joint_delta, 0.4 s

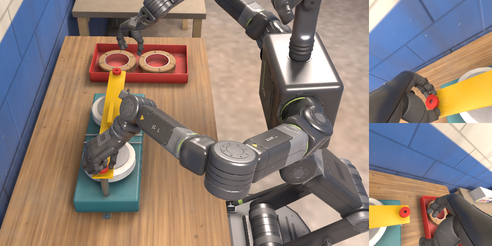R joints 121 47 -101 106 72 -95 91, 521 -253 1052, 1 -1 -100, 81 -59 1, 50, tips 14 14 124, 23 79 125, 6 79 125, -10 41 66, -22 39 60. L joints 119 44 -113 101 70 -69 76, 571 222 980, 0 0 -100, -97 -25 0, 26, tips 15 -25 125, 25 -66 127, 6 -67 126, -10 -40 66, -21 -39 59. Torso joints 244. Base. Camera 396 987 1851, -4 -73 -68, -100 2 4

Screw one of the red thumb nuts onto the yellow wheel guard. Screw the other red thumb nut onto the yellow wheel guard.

R521605537574529560321501t500500500i500501500m500500500r500500500l500500499 L488539516500531580332481t504462484i497521491m499518491r500500496l501500497
